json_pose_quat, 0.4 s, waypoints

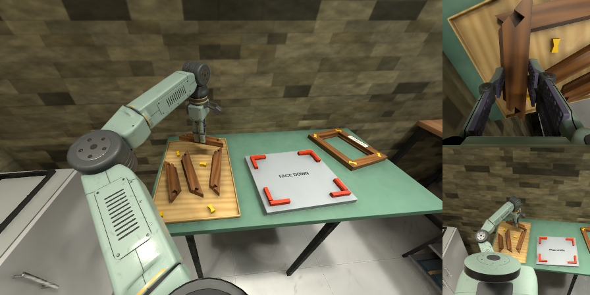R 812 -41 103, 1 0 -100, -90 43 -1, 33. Base. Camera 241 -16 489, 77 -15 -62, -19 -98 0
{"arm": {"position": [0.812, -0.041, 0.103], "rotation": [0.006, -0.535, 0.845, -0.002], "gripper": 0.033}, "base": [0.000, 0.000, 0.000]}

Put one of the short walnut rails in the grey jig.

{"arm": {"position": [0.729, -0.127, 0.103], "rotation": [0.002, -0.312, 0.950, -0.001], "gripper": 0.023}}
